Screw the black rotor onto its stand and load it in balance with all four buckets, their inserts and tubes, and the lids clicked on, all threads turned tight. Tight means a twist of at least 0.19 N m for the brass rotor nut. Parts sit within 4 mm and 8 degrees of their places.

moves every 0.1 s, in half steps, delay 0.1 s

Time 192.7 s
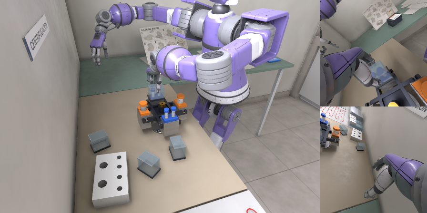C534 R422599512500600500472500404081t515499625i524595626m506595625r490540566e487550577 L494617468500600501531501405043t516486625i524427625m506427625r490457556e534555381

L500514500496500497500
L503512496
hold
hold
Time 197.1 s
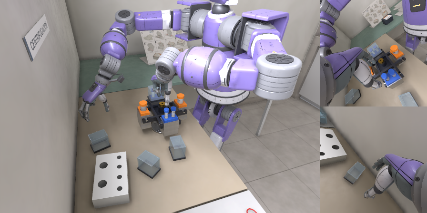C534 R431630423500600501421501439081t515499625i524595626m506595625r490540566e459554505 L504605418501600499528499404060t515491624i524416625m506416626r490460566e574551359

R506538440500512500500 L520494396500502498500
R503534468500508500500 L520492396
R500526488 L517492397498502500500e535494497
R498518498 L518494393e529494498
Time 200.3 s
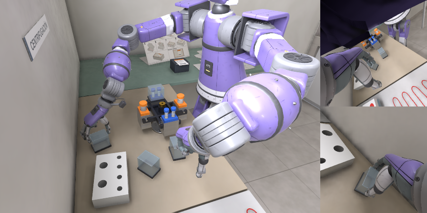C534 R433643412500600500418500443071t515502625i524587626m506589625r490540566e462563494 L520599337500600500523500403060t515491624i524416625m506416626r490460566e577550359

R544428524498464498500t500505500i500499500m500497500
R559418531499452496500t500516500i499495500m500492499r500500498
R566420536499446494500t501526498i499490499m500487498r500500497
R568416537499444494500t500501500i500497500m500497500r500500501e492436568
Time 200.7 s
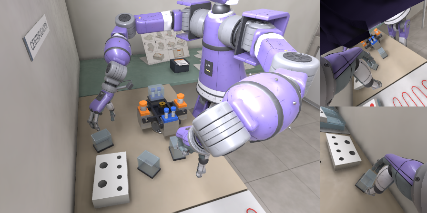C534 R444628418502600499439501421050t515517625i523581626m506581624r490540564e459551508 L520599337500600500523500403060t515491624i524416625m506416626r490460566e576550359

R570414535499444494500t500497500i501495500m500496501r500500502e499434561
R570416535501444494500t499498500i501495500m500497501
R568416535501442494500t500503500i500495500
R570426535501442494500t500504500i500495500m500495500
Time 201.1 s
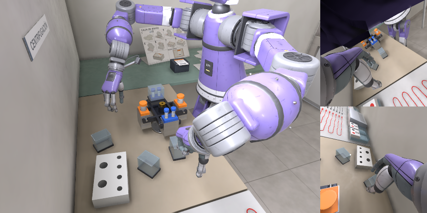C534 R459610426505600501476502403044t515517624i524575625m506577625r490540566e459539520 L520599337500600500523500403060t515491624i524416625m506416626r490460566e576550359

R572434536501440494500t500504500i500495500m500495500
R574448538503440495500t500504500i500495500m500495500
R572464536503442495500t500504500i500494500m500495500
R558484526503454495500t500504500i500495500m500495500
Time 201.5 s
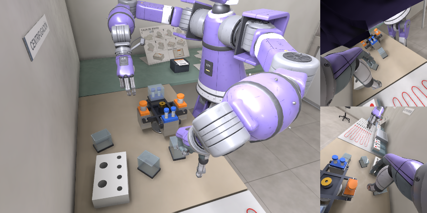C534 R474599434507600505518503402034t515521624i524569626m506571625r490540566e460537528 L520599337500600500523500403060t515491624i524416625m506416626r490460566e576550359

R539500518503468496500t500504500i500494500m500495500
R520508510503482496500t500505500i500494500m500495500e498504498
R507510504t500505500i500494500m500495500
Rt500505500i500494500m500495500
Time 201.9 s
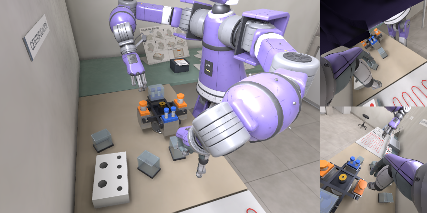C534 R479599436508599507533504406022t515526625i524562626m506565625r490540566e460539528 L520599337500600500523500403060t515491624i524416625m506416626r490460566e577550359

R500504500500500500500t500505500i500494500m500495500
Rt500505500i500494500m500495500
Rt500505500i500494500m500495500
Rt500505500i500494500m500495500
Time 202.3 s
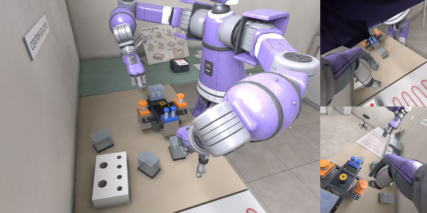C534 R479600436508599507533504406009t515532625i524555626m506558625r490540566e460539527 L520599337500600500523500403060t515491624i524416625m506416626r490460566e577550359

Rt500505500m500495500
Rt499505500m500495500
R498500500t499505500m500495500
R493504496500504500500t500505500
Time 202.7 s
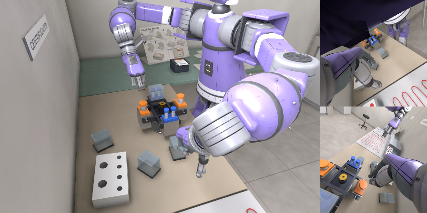C534 R479600436508599507533504406000t515538625i524551626m506552626r490540566e460539527 L520599337500600500523500403060t515491624i524416625m506416626r490460566e577550359

R485512493500512502500t500499500i500505500m500504500
R473522484498524502500t500493500i500512500m500510500
R459530479498532502500t500487500i500516500m500515500
R452536476497538504500t500483500i500519499m500517500
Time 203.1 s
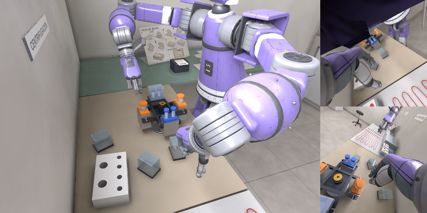C534 R474604433508600505518504402011t515534625i524559626m506560625r490540566e459540526 L520599337500600500523500403060t515491624i524416625m506416626r490460566e577550359

R450538473499542504500t500482500i500519499m500518500e498496479
R450538473499542504500t500481500i500518500m500518500e497496475
R450536473497540504500t500482500i500518500m500518500e497502473
R450538473497542504500t500481500i500518500m500518500
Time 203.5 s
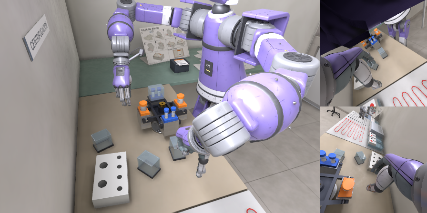C534 R463612428507600502488503401057t515511625i524583626m506583626r490540566e459540521 L520599337500600500523500403060t515491624i524416625m506416626r490460566e577550359

R450536473499542506500
R450540473501542504500
R448538473499542504500
R450538473499540504500
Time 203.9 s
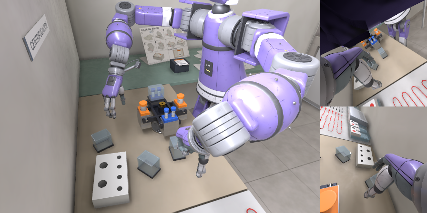C534 R453620422505600500459502409082t515498625i524595626m506595626r490540566e458544514 L520599337500600500523500403060t515491624i524416625m506416626r490460566e577550359

R450540473499542504500
R452538474501542504500
R450538473501542504500
R454538474501538504500e509526449
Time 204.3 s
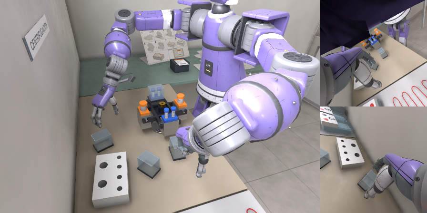C534 R442628416502600500433501426082t515498625i524595626m506595626r490540566e459552505 L520599337500600499523499403060t515491624i524416625m506416626r490460566e577550359

R460538477501534504500
R471538484501524504500
R483536492500514502500
R492526498
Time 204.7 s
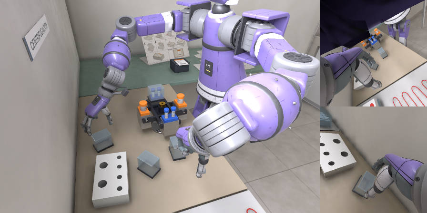C534 R436636412500600500421500439082t515498625i524595626m506595626r490540566e461557497 L520599337500600500523500403060t515491624i524416625m506416626r490460566e577550359

R498516500
R500508498
hold
hold
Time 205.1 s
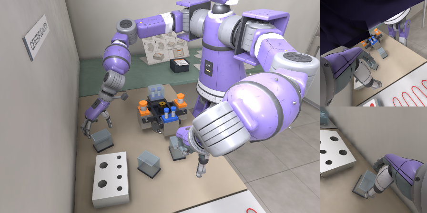C534 R435638412500600500420500439082t515498625i524595626m506595626r490540566e461559496 L520599337500600500523500403060t515491624i524416625m506416626r490460566e577550359

hold
R502506502
R502514502
R502526500502500500500
R500532498i500498500m500498500
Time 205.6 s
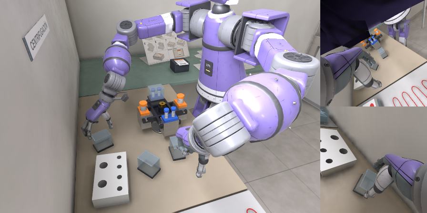C534 R436641412500600500420500439082t515498625i524595626m506595626r490540566e462561496 L520599337500600500523500403060t515491624i524416625m506416626r490460566e577550359

R500530500t500503500i500496500m500495500
R500522500
R500510500i500496500m500495500
Rt500502500i500496500m500495500
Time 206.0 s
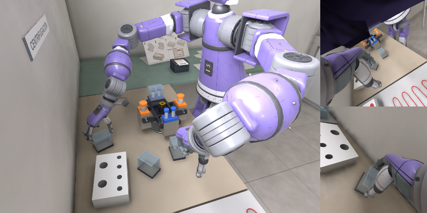C534 R436646412500600501420500439075t515501625i524591626m506590626r490540566e463564494 L520599337500600500523500403060t515491624i524416625m506416626r490460566e577550359

Rt500502500i500496500m500495500
Rt500502500i500496500m500495500
Rt500502500i500496500m500495500
Rt500498500i500496500m500500499
